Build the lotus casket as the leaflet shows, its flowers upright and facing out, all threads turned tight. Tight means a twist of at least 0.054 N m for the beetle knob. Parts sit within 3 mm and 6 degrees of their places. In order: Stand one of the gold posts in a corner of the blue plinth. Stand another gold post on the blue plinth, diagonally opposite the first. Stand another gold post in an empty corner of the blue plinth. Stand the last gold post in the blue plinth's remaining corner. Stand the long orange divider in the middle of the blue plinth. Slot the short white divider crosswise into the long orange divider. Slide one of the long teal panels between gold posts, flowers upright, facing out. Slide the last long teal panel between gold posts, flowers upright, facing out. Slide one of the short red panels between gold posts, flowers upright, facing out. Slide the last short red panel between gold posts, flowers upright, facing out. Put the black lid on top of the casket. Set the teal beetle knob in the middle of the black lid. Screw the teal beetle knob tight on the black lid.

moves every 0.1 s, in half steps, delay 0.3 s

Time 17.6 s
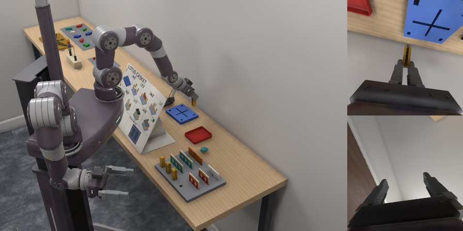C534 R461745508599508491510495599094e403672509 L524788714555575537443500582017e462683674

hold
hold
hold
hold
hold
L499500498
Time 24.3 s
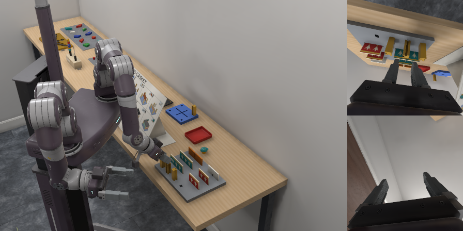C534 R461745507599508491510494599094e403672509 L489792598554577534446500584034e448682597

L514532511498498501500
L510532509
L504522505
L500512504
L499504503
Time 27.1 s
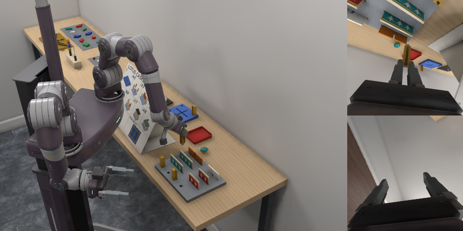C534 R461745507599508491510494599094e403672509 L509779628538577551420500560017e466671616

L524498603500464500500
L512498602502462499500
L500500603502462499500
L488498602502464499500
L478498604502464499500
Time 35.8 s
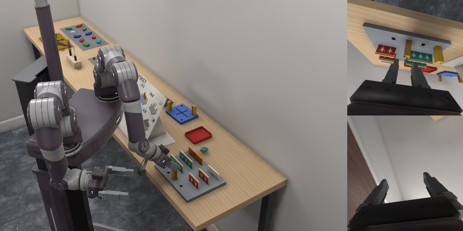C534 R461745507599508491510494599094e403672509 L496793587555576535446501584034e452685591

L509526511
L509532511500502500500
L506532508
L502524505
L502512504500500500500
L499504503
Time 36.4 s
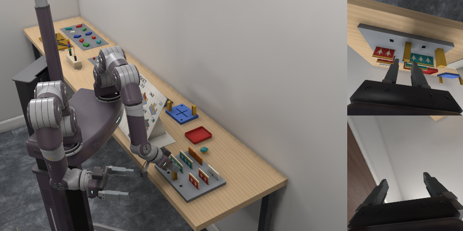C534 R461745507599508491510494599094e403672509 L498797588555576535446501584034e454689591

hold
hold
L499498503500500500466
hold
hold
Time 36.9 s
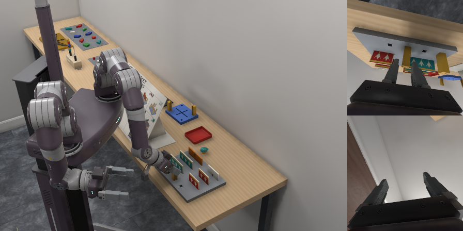C534 R461745507599508491510494599094e403672509 L498801589555576535447500585034e455693590

hold
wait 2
L499484503
L499466503
L499444503
L501428506
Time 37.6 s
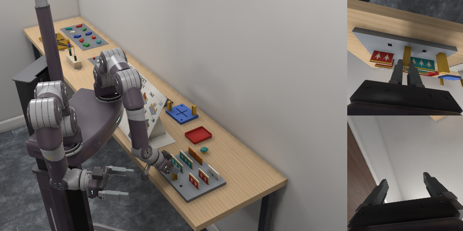C534 R461745507599508491510494599094e403672509 L498801589555576535447500585017e455692590

L513420518500504500500
L528426533500510500500
Re499500498 L549452555502516499500e518458560
L565480572501522497500
L571496580501524497500
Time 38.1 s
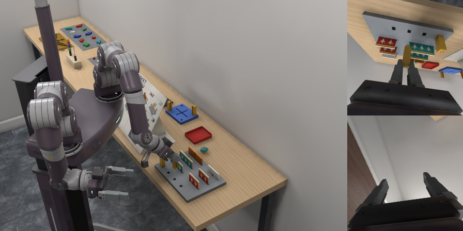C534 R461745507599508491510494599094e403672509 L500784591556576532449501586017e454679596

L569498581500524500500
L568500579500526500500
L567500577499526498500
L568498579499526498500
L569498581499526498500
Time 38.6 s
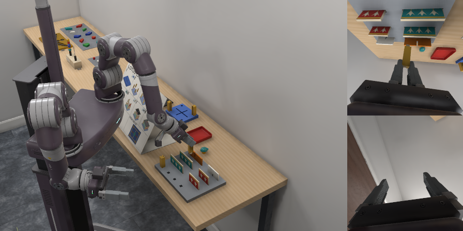C534 R461745507599508491510494599094e403672509 L518780610562576520468501595017e462671614

L568498579501526497500
L565498583502526499500
L558498586500526500500
L550498592499528498500
L537498597499530498500
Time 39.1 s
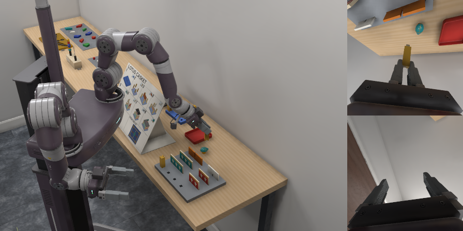C534 R461745507599508491509494599094e403672509 L537780632566575504493500600017e471673635

L525498601500530500500
L511498603502530499500
L496500600502532499500
L480500599500532500500
L467500598500530500500
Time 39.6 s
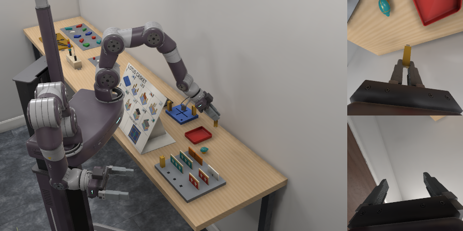C534 R461745507599508491509494599094e403672509 L548779658565575486520500598017e476675658

L456498594502528499500
L448498589503528501500
L443500584501526502500
L442500585500526500500
L442500585500526500500
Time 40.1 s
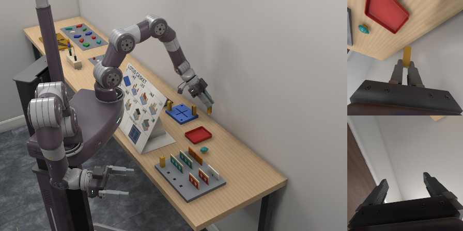C534 R461744508599508491509495599094e403672509 L540779685559575469546500589017e477676682

L440500586502526499500
L440498586502526499500
L440498586501526502500
L441500583501526502500
L443502582502526499500
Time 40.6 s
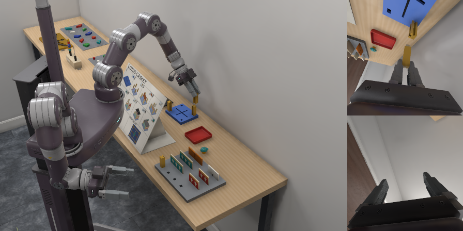C534 R461744508599508491509495599094e403672509 L524780709550575456566500575017e469680701

L453516571502522499500
L465534553500516500500
L482554528502510499500
L497564508
L504556498
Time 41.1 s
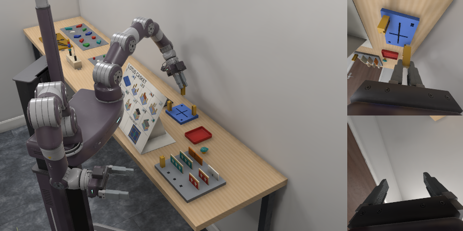C534 R461744508599508491509495599094e403672509 L508782731538575447581501559017e462691715

L505540496
L503520497
hold
L499498498500500500500
hold
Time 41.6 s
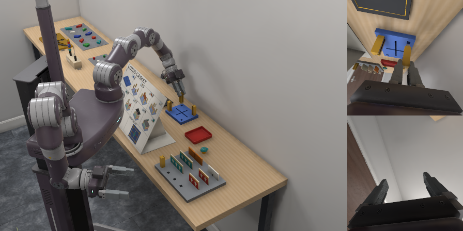C534 R461744508599508491510495599094e403672509 L507796733537576446583500556017e462705720

L499500498
L502506499
L502510499
L499512498
L499512498
L499512498
L499516498
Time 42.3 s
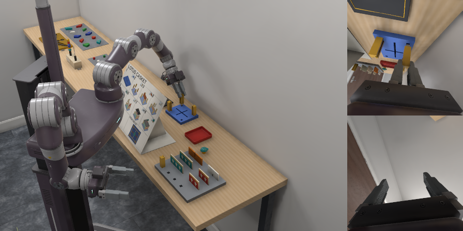C534 R461744508599508491510495599094e403672509 L507798733537576446583500556017e462707720

L500508500
hold
hold
hold
L498500501500498500517
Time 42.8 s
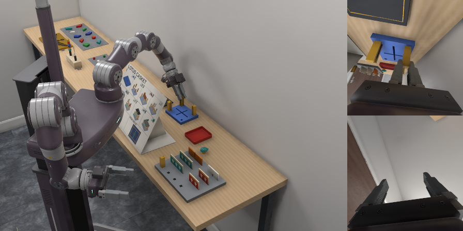C534 R461744508599508491510495599094e403672509 L507801733537575446583500556017e463710720

hold
L499500498
hold
L499484498
L499456498
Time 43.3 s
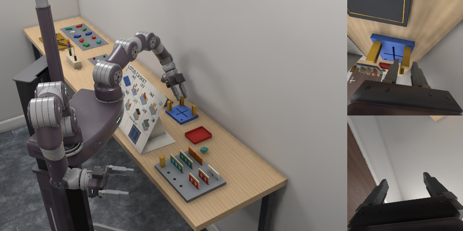C534 R461744508599508491510495599094e403672509 L507802733537575446582500557034e462710721

L499438498
L497434499
L499442498499502498500
L503458497
L507456497500500496500
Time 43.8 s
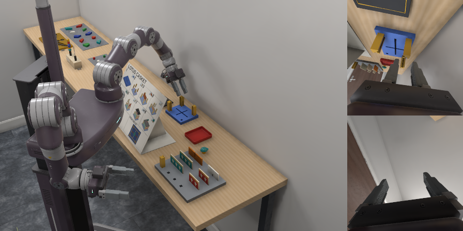C534 R461744508599508491510495599094e403672509 L507792733537576446582500557034e462703719

L513438494501500493500
L516416486500502491500
L518400481501502488500
L518394477501502488500
L517392469501502487500
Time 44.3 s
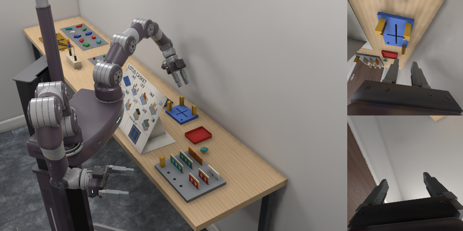C534 R461744508599508491510495599094e403672509 L510777732540574447582496557034e461692717

L514394463501502487500
L514396459501504487500
L512400453498504486500
L510402448498504486500
L507404442500504485500
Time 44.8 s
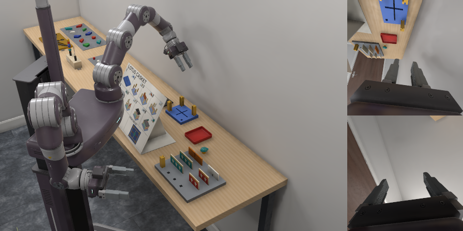C534 R461744508599508491510495599094e403672509 L514749724548570448582485555034e458672707

L507406438499506483500
L505408432497506484500
L502412427497506484500
L501418423497506484500
L498422418496506482500
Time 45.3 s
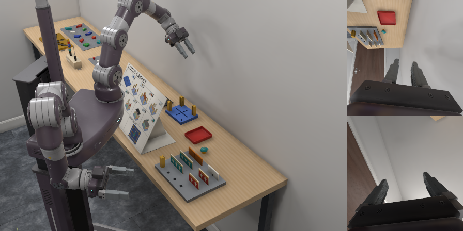C534 R461744508599508491510495599094e403672509 L517723709556563446581474552034e452656692

L497426414496506482500
L495432410496506482500
L493436407496508480500
L491442406493508479500
L489448402491506480500
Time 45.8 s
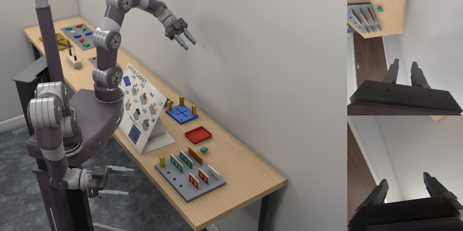C534 R461744508599508491510495599094e403672509 L517702687562553442578462549034e443645674

L488454398489506481500e456482445
L487462396487506482500
L488472394486506482500
L490486393483504486500
L491502397481502491500
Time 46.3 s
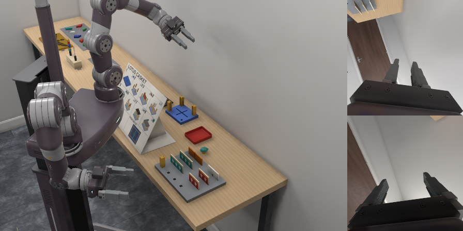C534 R461744508599508491510494599094e403672508 L515688660567536436573451548034e431640656

L494528404479498498500
L499554415482494508500
L500576426487494519500
L497592440493494527500
L493602450499494531500
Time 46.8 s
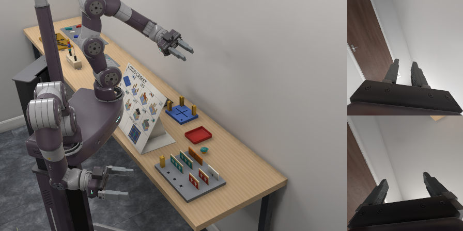C534 R461745507599508491510494599094e403672508 L513689632570520431569454556034e420639649

L488606457504496533500
L478608461508498534500
L470612467513498534500
L464610474515498535500
L458604479517500534500
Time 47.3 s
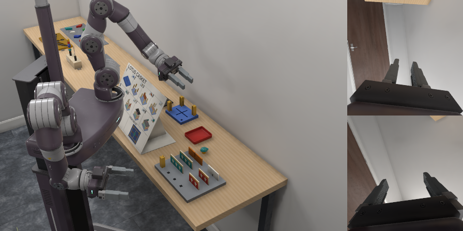C534 R461745507599508491510494599094e403672508 L512715616566535434575474561034e428641652

L453600484519502533500e551512482
Re499500507 L447596489521504532500e548514479
L443592495522504530500e540518478
L441586500522504530500e535520476
L441578505521506528500
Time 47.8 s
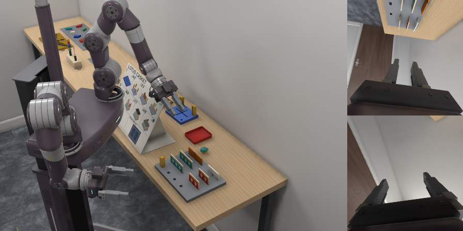C534 R461744507599508491510494599094e403672508 L501744609551563442580489559034e442644649

L444566507520506524500
L456548509516504517500
L469528509511502510500
L484526507505502506500
L494540505
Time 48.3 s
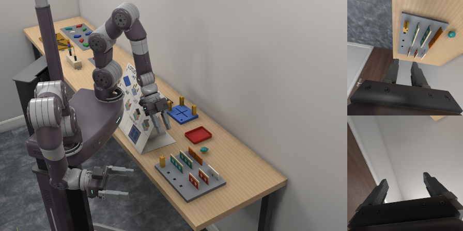C534 R461745507599508491510494599094e403672509 L486765609531584455584499554034e452649642

L499552503
L501556502
L499554503
L499554503
L499554503
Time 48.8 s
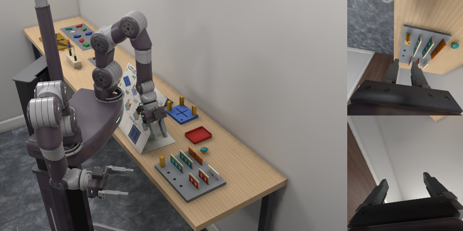C534 R461745507599508491510494599094e403672509 L483777610527586457585500553034e459657638

L497554503
L497540503
L499518503
hold
hold
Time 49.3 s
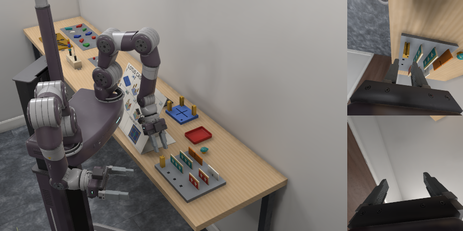C534 R461745507599508491510494599094e403672509 L483792610526586457585500553034e471672634

hold
R499498503
L500500500
L504512494
L507524486502498499500
L509530485
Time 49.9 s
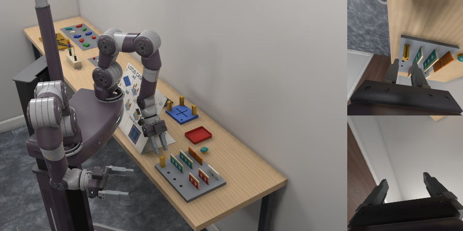C534 R461745507599508491510494599094e403672509 L483793610527586457585500553034e472674633

L504530489
L503522497
L500512500
L499504503
hold
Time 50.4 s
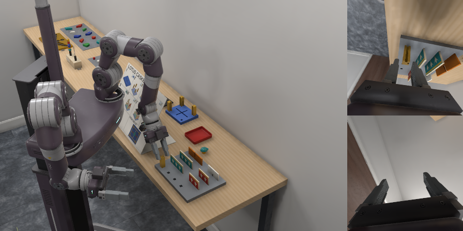C534 R461745507599508491510494599094e403672509 L484800607527587458584500554034e474681629

hold
L498500501498500501466
hold
hold
hold
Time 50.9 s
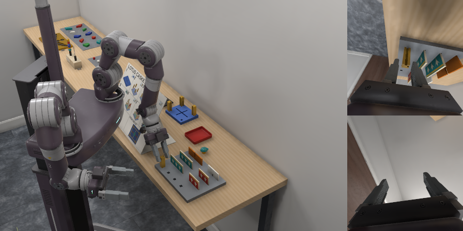C534 R461745507599508491510494599094e403672509 L485801607527587458584500554034e475683628

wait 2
L499484503
L499468503
L499450503
L501432502
L505418506
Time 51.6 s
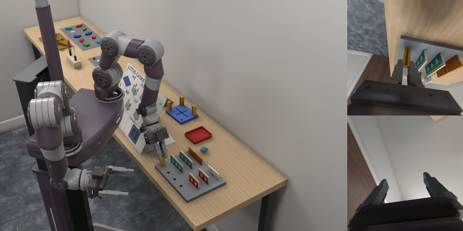C534 R461745507599508491510494599094e403672509 L484799607527586458584500554017e475682629

L512412512
L525416526
L540420541
L551424550
L557428554
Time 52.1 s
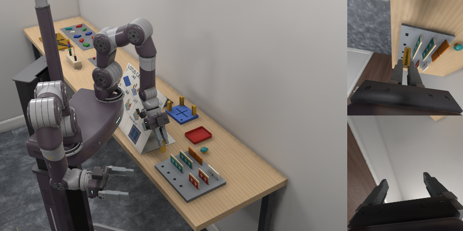C534 R461745507599508491510494599094e403672509 L486779609527586458584500554017e464663635

L558434557e477462543
L558442562500498500500e478474538
L560458570
L560476581
L558504586
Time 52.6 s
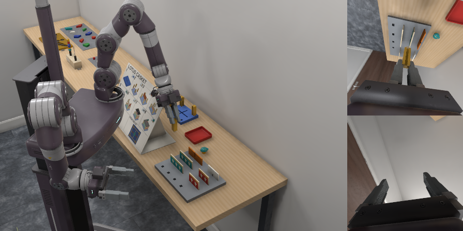C534 R461745507599508491510494599094e403672509 L500760622527586457584500554017e457647648

L553526586501498502500
L545538587
L533544588502496499500
L518544590
L507542593
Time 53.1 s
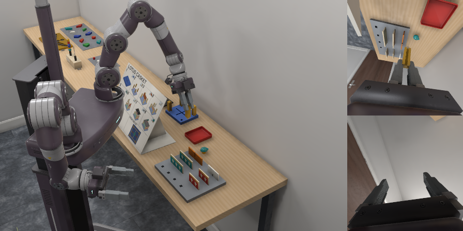C534 R461745507599508491510494599094e403672509 L515759644526586457584501555017e464649660

L492538595
L480536597500498500500
L471532596
L465530594
L463530593
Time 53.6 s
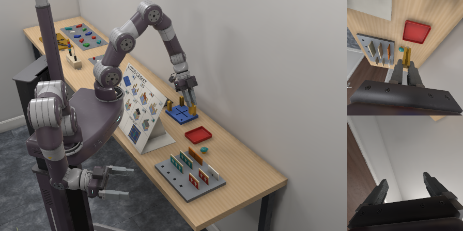C534 R461745508599508491509494599094e403672509 L518771669527586458583501556017e473659676

L463532589
L472542569501498502500
L480554548
L489564525
L495566509
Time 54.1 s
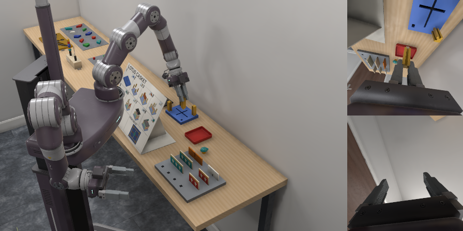C534 R461744508599508491509495599094e403672509 L509779694528586458583501556017e470667694

L498554501
L499538498
L497518499
L497504499
hold
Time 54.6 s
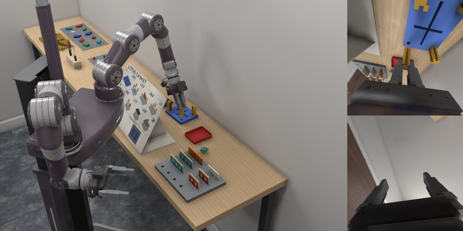C534 R461744508599508491510495599094e403672509 L507795698527587458582502557017e473680703

hold
hold
hold
L499498498
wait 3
L498506501
L500514500502500499500
L501514502
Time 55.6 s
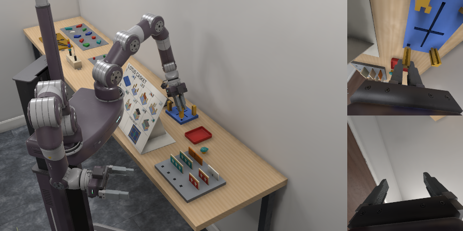C534 R461744508599508491510495599094e403672509 L507797698527587458582502557017e473682703

L500512500
L497514499
L497514499
L497508499
hold
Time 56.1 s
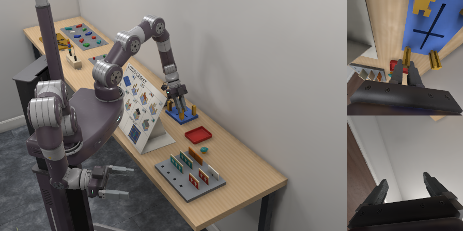C534 R461744508599508491510495599094e403672509 L507800698527587459582501557017e474685704

hold
L499500498500500500517
hold
hold
hold
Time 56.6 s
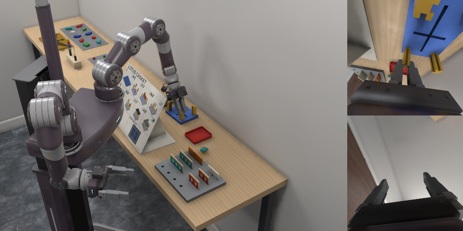C534 R461744508599508491510495599094e403672509 L507802698528587459582501557017e475687704

L498490501
L497476503
L499460498500500500486
L502448486
L516454462
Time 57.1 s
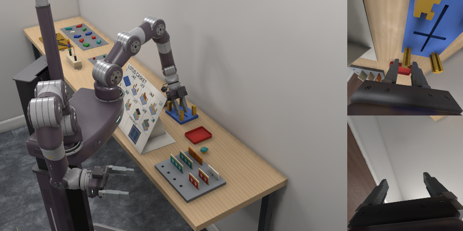C534 R461744508599508491510495599094e403672509 L507801698528587459582501557034e474686704

L531476432500502500500
L542494411
L545498405499502498500
L547498405499504498500
L545498404
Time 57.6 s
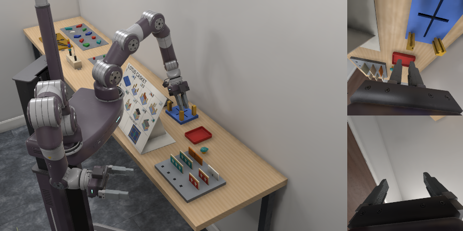C534 R461744508599508491510495599094e403672509 L511791690528587459582500557020e476677697

L543498404499502498500
L539498401499502498500
L531498398
L520498397
L506500396
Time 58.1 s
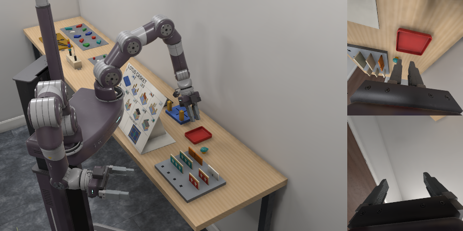C534 R461744508599508491510495599094e403672509 L524791664527587459584500555020e486676678

L492504394
L481510403499502498500
L473518414
L468524433
L473522455
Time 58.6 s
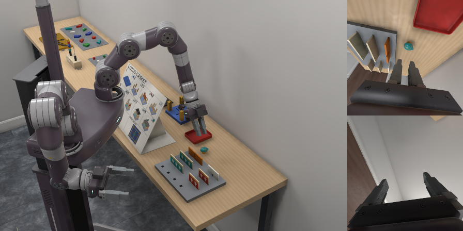C534 R461745507599508491510494599094e403672509 L528792636527587459584500554020e490676658

L482516475
L490506491
hold
hold
hold
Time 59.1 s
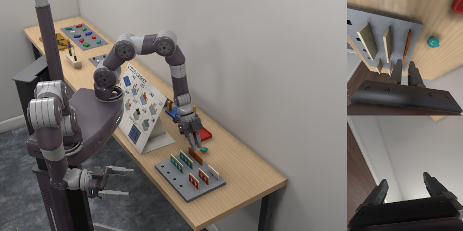C534 R461745507599508491510494599094e403672509 L522797619527587458584500554020e489680645

hold
L500514500
L499528498
L499532498
L501530497
L499522498
